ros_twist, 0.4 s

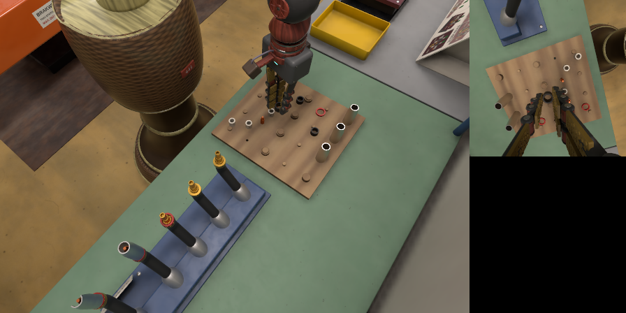R 540 -34 129, 1 0 -100, -94 33 -1, 19. Camera 719 -423 711, -29 33 -90, 82 58 -5

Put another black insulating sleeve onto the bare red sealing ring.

twist: {linear: {x: -0.020, y: -0.220, z: 0.139}, angular: {x: 0.00, y: 0.00, z: -0.08}}
gripper: {position: 0.013}
